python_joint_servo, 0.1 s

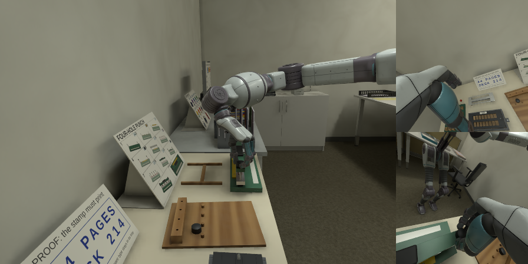R joints 106 59 -88 91 121 -84 -95, 654 -318 121, 1 0 -100, -54 84 -1, 21, tips 21 36 153, 34 78 154, 9 79 154. L joints 136 41 -71 100 76 -103 61, 725 149 589, 0 0 -100, -99 -12 0, 119, tips 22 14 152, 30 -130 154, 6 -130 154. Torso joints 449. Camera 868 541 479, -7 -96 -26, -100 8 -4
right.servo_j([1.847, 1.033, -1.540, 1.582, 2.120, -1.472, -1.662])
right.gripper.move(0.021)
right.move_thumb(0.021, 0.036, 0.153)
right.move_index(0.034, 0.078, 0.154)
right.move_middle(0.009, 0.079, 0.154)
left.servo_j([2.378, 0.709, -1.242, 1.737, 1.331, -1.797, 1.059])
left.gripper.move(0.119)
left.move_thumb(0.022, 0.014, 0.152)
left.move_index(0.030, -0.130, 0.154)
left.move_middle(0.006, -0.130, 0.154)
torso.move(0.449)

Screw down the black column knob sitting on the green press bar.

right.servo_j([1.835, 1.133, -1.540, 1.684, 2.098, -1.220, -1.338])
right.gripper.move(0.006)
right.move_thumb(0.022, 0.047, 0.150)
right.move_index(0.033, 0.073, 0.153)
right.move_middle(0.009, 0.074, 0.152)
left.servo_j([2.379, 0.709, -1.242, 1.738, 1.331, -1.798, 1.060])
